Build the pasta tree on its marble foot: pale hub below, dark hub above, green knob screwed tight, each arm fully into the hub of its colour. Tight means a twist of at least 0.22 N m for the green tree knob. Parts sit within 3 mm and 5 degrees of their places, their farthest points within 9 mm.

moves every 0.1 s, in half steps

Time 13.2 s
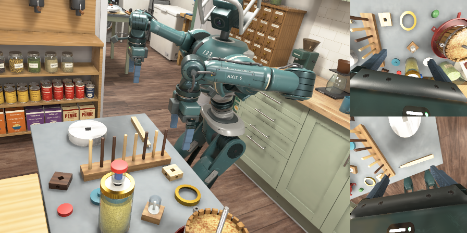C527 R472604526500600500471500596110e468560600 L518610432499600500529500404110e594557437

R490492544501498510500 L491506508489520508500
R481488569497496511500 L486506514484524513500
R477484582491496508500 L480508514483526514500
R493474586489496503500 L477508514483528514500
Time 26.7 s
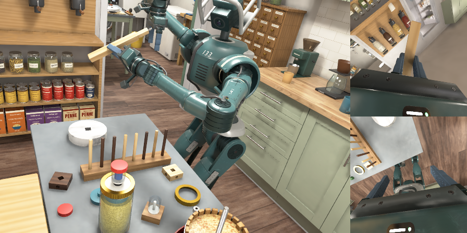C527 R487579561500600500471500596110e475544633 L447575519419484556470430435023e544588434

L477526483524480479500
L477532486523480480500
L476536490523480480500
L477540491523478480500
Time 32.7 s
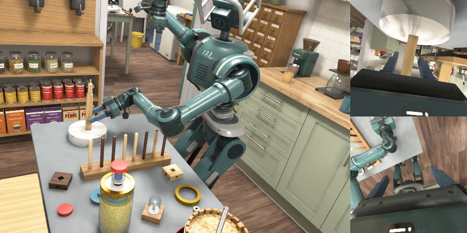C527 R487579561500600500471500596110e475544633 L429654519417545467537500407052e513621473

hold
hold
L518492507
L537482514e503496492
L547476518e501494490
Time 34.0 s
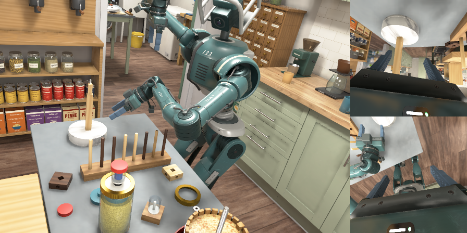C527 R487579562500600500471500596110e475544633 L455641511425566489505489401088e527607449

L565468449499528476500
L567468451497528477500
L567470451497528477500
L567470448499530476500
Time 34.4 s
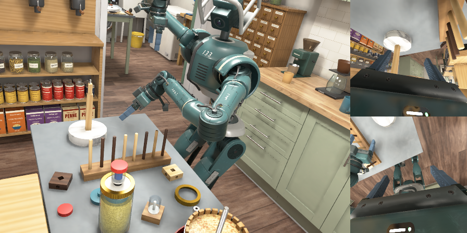C527 R487579562500600500471500596110e475544633 L468634502435576501484488402088e545596435

L568472446499530476500
L569478445497530477500
L569486442497530480500
L572500439497532480500
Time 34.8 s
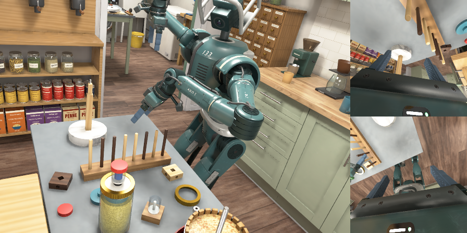C527 R487579562500600500471500596110e475544633 L484629490451586513460491409088e567588429

L578516439497532480500
L582534446497530483500
L584548454496530484500
L584562465494530486500
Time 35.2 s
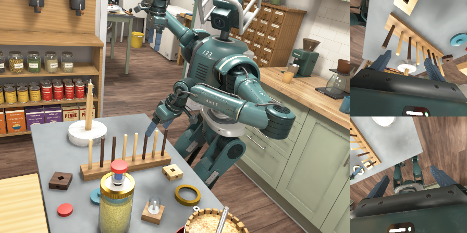C527 R487579562500600500471500596110e475544633 L504635476469593521437497423088e588584430

L579572475496528487500
L572578485496528490500
L565584492494528492500
L548576497493524493500
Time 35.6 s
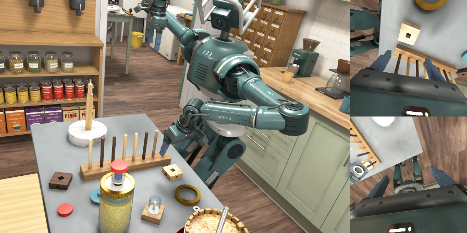C527 R487579562500600500471500596110e475544633 L520653472481595523421500438088e598582433

L528564500493518496500
L511554500496512496500
L503542500499504499500
L500522500
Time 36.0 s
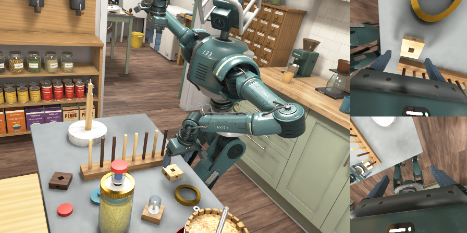C527 R487579562500600500471500596110e475544633 L524665472486597522416500446088e595584432

hold
hold
hold
L494512497
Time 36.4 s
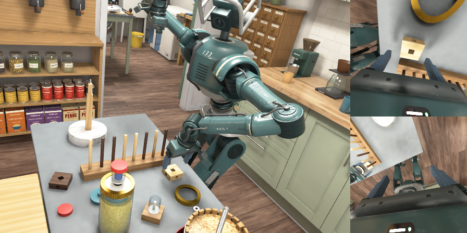C527 R487579562500600500471500596110e475544633 L524666472486597522416500446088e595584432

L492524494500498500500
L493532496
L496534499
L500534500
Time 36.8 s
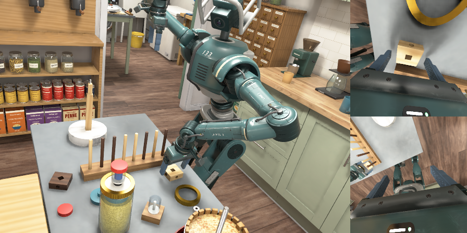C527 R487579562500600500471500596110e475544633 L522673471486597522416500445088e592586431

L500528500
L500516500
hold
hold
L500500500500500500460
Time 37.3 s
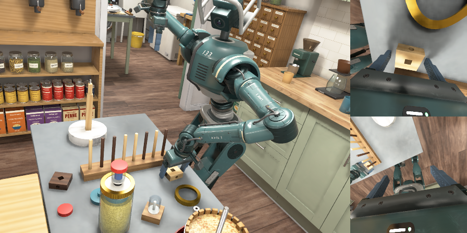C527 R487579562500600500471500596110e475544633 L522676471486597522416500445088e590588431

L500500500500500500460
L500500500500500500460
L500500500500500500460
L500500500500500500460
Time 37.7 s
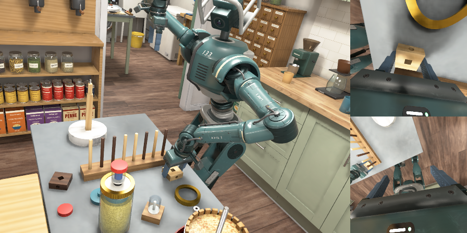C527 R487579562500600500471500596110e475544633 L522676471486597522416500445063e590588431

L500500500500500500460
L500500500500500500490
L500500500500500500490
L500500500500500500490
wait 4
L500478500
L500456500
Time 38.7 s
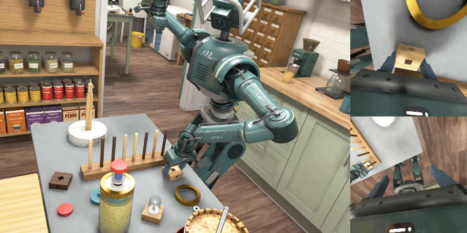C527 R487579561500600500471500596110e475544633 L522675471486597522416500445059e591587431

L496442499
L490436496499502499500
L467428487499504499500
L446426480499504499500
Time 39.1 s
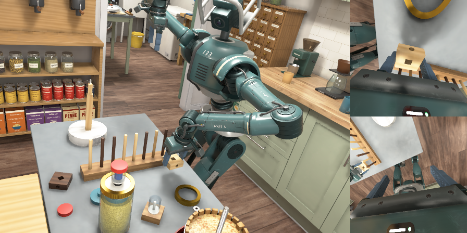C527 R487579562500600500471500596110e475544633 L519660470486597521416500446059e593584432

L432428480499504499500
L425432481
L419432487499504501500e429508489
L419436496499504501500e424498491
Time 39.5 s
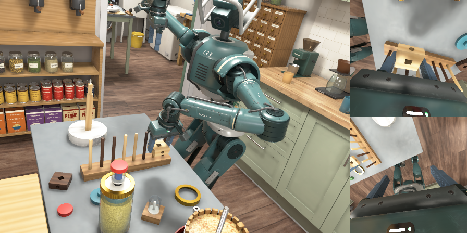C527 R487579561500600500471500596110e475544633 L503644466487597521414500449059e581587429

L417436504499504501500e415500497
L417440510499504501500
L415440520499504501500
L416442530500504500500
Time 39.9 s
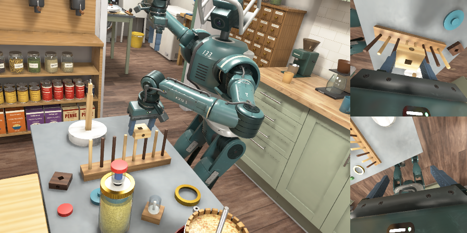C527 R487579561500600500471500596110e475544633 L484630469488597520412499452059e561587430

L422446538500504500500
L422448547500504503500
L426452554500504503500
L428454558501504501500e416474541
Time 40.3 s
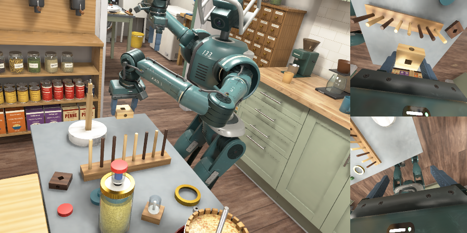C527 R487579561500600500471500596110e475544633 L467618479488597521411499455059e540584436

L429456562501504501500
L431458566500504500500
L432462568501504499500
L432462571503504500500
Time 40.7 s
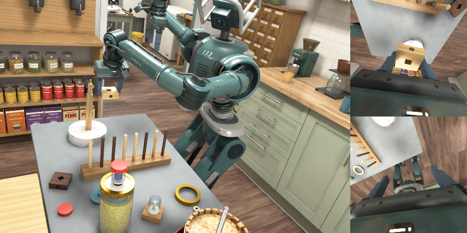C527 R487579562500600500471500596110e475544633 L454610492489597522410500457059e521578449

L433464572501504501500
L433466575501504501500
L433468575501504501500e443468588
L435474573500504503500e446466596
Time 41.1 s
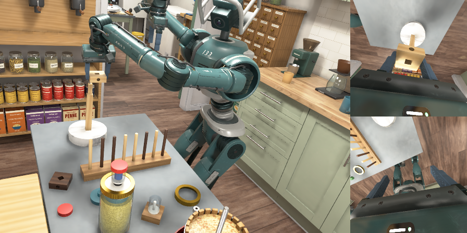C527 R487579562500600500471500596110e475544633 L437601510491597524408501461059e507572467

L438484571500504503500e457474599
L446498562500504503500
L469516537
L489528511
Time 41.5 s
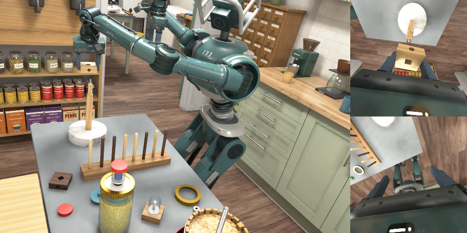C527 R487579562500600500471500596110e475544633 L426601524491597524407500463059e500569486

L497522497
hold
hold
hold
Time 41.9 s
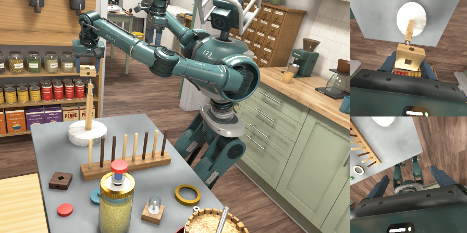C527 R487579562500600500471500596110e475544633 L426604523490596524407500463059e500571485

L510510493
L518518487
L517522486
L514524489
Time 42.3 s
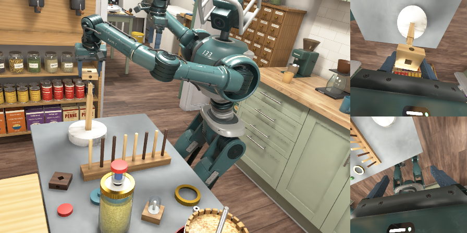C527 R487579561500600500471500596110e475544633 L429607521490596524407500463059e501573479

L508526494
L503522497
L501518499
L500514500
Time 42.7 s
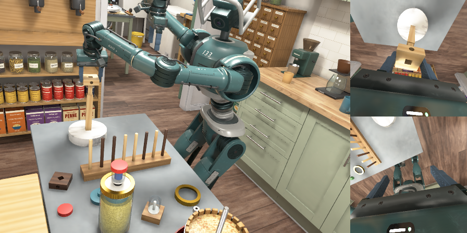C527 R487579562500600500471500596110e475544633 L430611520490596524407500463059e502576476

L500512500
L500510500
L500506500
hold
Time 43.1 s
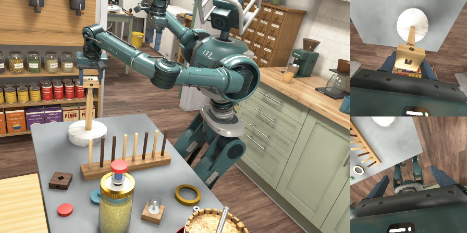C527 R487579562500600500471500596110e475544633 L430614520490597524407500463059e502578476

hold
L501512501
L501526501
L500532500
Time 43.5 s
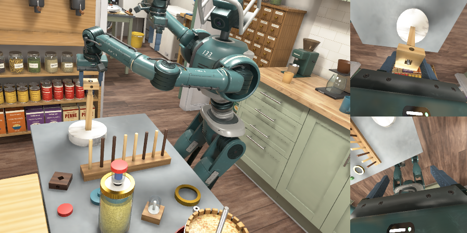C527 R487579562500600500471500596110e475544633 L430617520490597524407500463059e502579475

L500532500
L501526501
L501520501
L501516501
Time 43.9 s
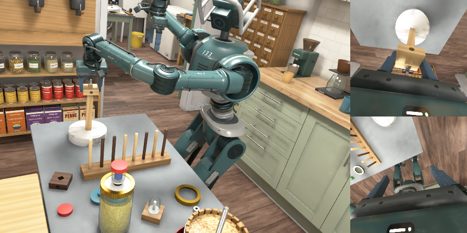C527 R487579561500600500471500596110e475544633 L430623520490596524407499463059e502582474

L501512501
L501506501
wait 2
L500500500500500500500
hold
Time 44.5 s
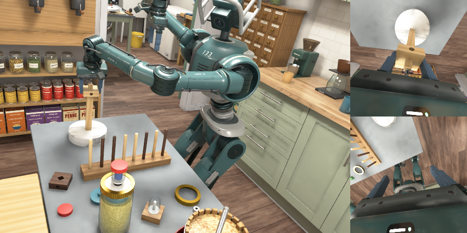C527 R487579562500600500471500596110e475544633 L430624520489597524407499463059e502583474

hold
hold
L500500500500500500519
hold
hold
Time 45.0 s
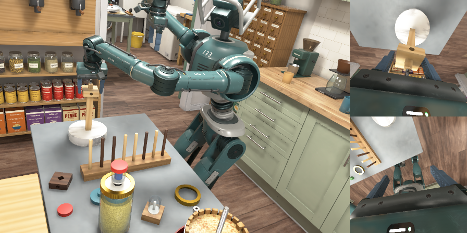C527 R487579562500600500471500596110e475544633 L430624520489597524407499463077e502583474

hold
hold
hold
L500480500500500497500
L501460499
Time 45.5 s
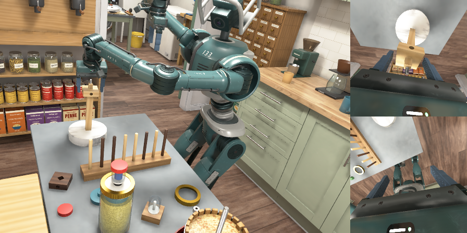C527 R487579561500600500471500596110e475544633 L430622520490597524407500463078e502582475

L504454484500490497500
L510464462501476496510
L511488432500468494500
L512510407500466494500
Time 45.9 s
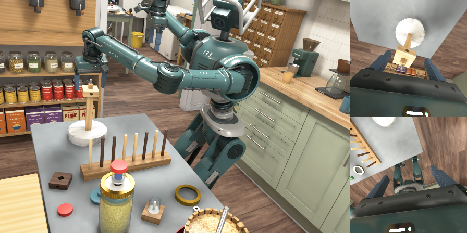C527 R487579562500600500471500596110e475544633 L432615509489597522416503447088e505579470

L504528397500464497500e534508444
L497540398499464499500
L490548405499464499500
L485554408499462499500
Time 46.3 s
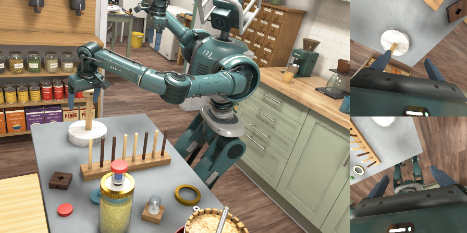C527 R487579562500600500471500596110e475544633 L431625487485597518434504425088e511583460

L483558415497462500500
L485560417496462501500
L489564415497462503500
L492566415499464501500
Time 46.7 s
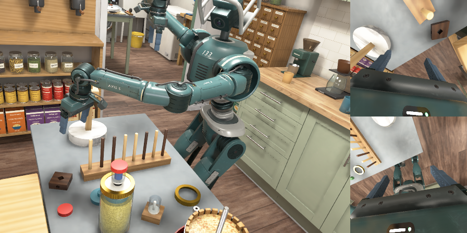C527 R487579562500600500471500596110e475544633 L428638468480597512458502409088e514589457

L495566412499464501500
L497566412497464503500
L502566414497464503500
L504566422497466503500e501522501
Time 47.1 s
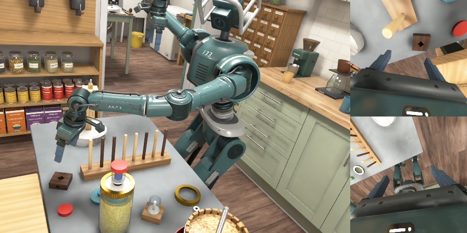C527 R487579562500600500471500596110e475544633 L427653449476597505485501401088e515595456

L502562445497470503500e499522507
L500556469499474501500e496522513
L500548486499486501500e494518511
L501540496
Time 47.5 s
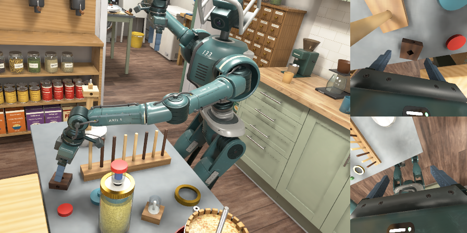C527 R487579562500600500471500596110e475544633 L428665442475597500500500400088e514599458

L500522500
hold
hold
hold
L493508496500498500500
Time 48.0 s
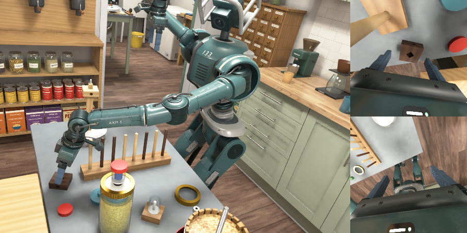C527 R487579562500600500471500596110e475544633 L428667443475597500500500400088e514601459

L486518491
L490526496
L496530499
L501530499
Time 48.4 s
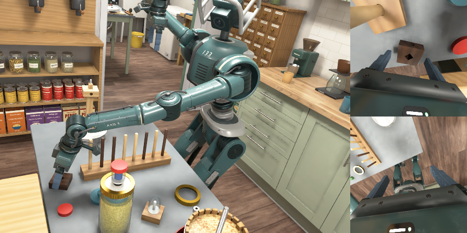C527 R487579562500600500471500596110e475544633 L426672441475597500501500400088e508603469

L503526503
L503516500
hold
hold
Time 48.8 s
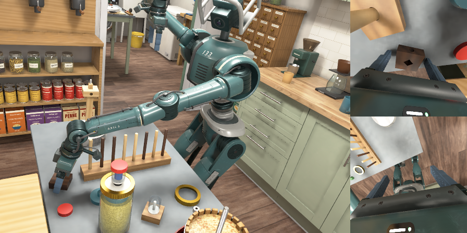C527 R487579562500600500471500596110e475544633 L426676442475597500501500400088e507604471

L499500501500500500460
L499500501500500500460
L500500500500500500460
L501500499500500500460
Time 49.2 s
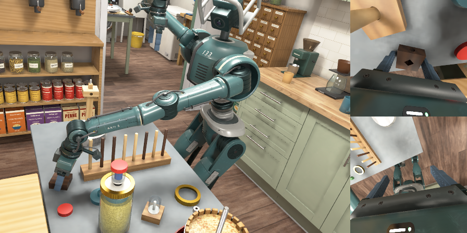C527 R487579562500600500471500596110e475544633 L426676442475597500501500400064e506604472

L501500499500500500460
L500500500500500500490
L500500500500500500490
L500500500500500500490
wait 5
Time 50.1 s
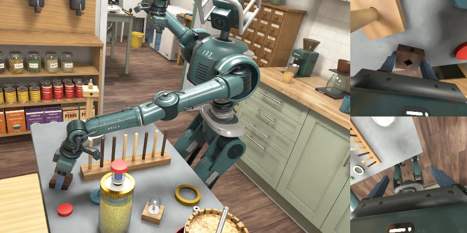C527 R487579562500600500471500596110e475544633 L426676442475597500501500400059e507604471

L496482504504502501500
L493460510508506503500
L494438514510510501500
L494426523508512500500
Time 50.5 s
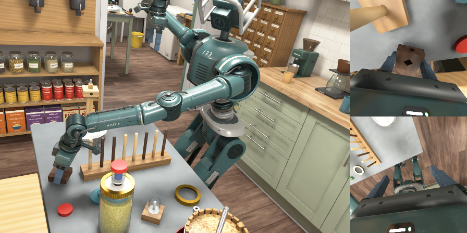C527 R487579561500600500471500596110e475544633 L425668444474596505496505400059e509601466

L483428542506510500500
L476440561503506500500
L473446572500506500500
L474452571499506499500
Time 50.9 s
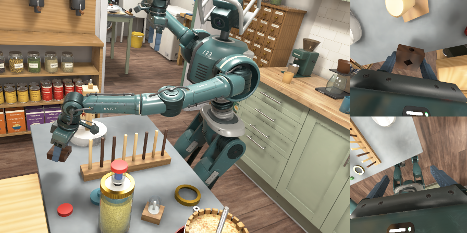C527 R487579562500600500471500596110e475544633 L421655454474596509491507401059e509596465

L477458573499506499500e484474521
L480462573499506501500
L486470559501504501500
L490478538503504500500
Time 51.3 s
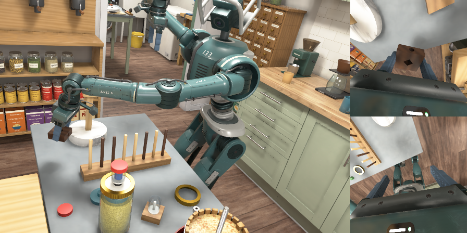C527 R487579562500600500471500596110e475544633 L416645471474596509486506401059e506591468

L493488518
hold
hold
hold
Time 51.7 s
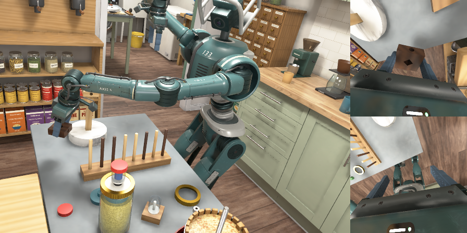C527 R487579561500600500471500596110e475544633 L416644473475596511485507401059e505591470

R500490500e500490500 L500492500e503490494
R500476500e500476500 L500476500e503476494
R500462500e500464500 L501458499e501464496
R501450501e501458499 L501450501500500500500e501458496
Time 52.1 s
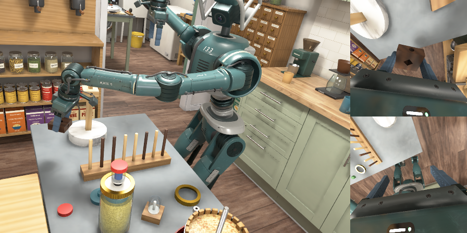C527 R487573561500600500471500596110e475539633 L416639473474596511485507401059e505586469

R501456501e500460500 L500456500e501460499
R500464500e500462500 L500464500e500462500
R499464499e500462500 L500464500e500462500
R500462500e500462500 L500462500e500462500
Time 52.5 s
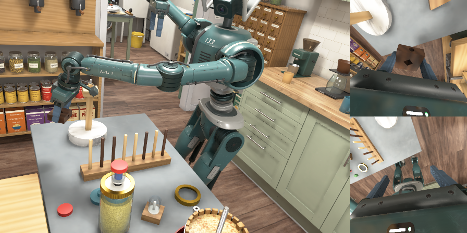C527 R487564562500600500471500596110e476531633 L416629473474596511485507401059e505577469

R500464500e499462501 L500464500e500462500
R500474500e497464503 L500474500e500466500
R500490500 L500490500
hold
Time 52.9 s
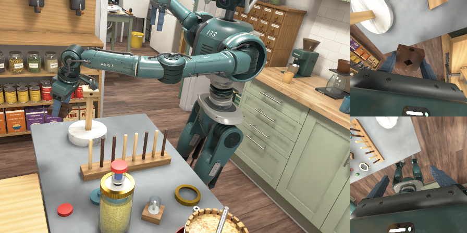C527 R487559562500600500471500596110e475524633 L416624473474596511485507401059e505570469

hold
hold
hold
L506490517500502500500
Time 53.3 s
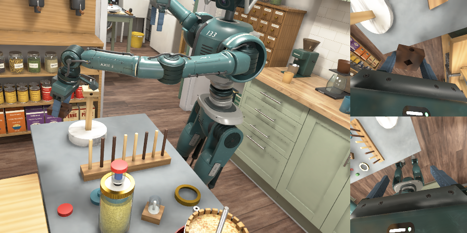C527 R487559562500600500471500596110e475524633 L416624474474596511485507401059e505571469

L510480538500506500500
L515466558499508499500
L520456574499510499500
L522452579497512500500
